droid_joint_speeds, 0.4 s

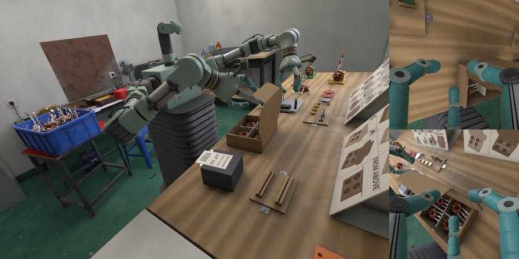R joints 84 46 -56 101 -103 76 -56, 575 -115 252, 39 73 -56, 16 -65 -74, 46, tips 0 -31 147, 27 16 146, -27 16 146. L joints 113 51 -104 89 -88 79 -36, 583 243 175, 27 -40 -88, 59 -65 48, 46, tips 0 31 147, 27 -16 146, -27 -16 147. Torso joints 258. Base. Camera 873 -659 472, -67 59 -46, 71 68 -16

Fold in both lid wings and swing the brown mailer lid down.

[0.28, -0.41, -0.45, -1.07, -0.02, 0.57, -0.41, 0.67, 0.000, 0.000, 0.000, 0.000, 0.000, 0.000, 0.000, 0.000, 0.000, -0.09, -0.18, 0.05, -0.28, 0.10, 0.00, -0.28, 0.67, 0.000, 0.000, 0.000, 0.000, 0.000, 0.000, 0.000, 0.000, 0.000, 0.000, 0.000, 0.000, 0.000]
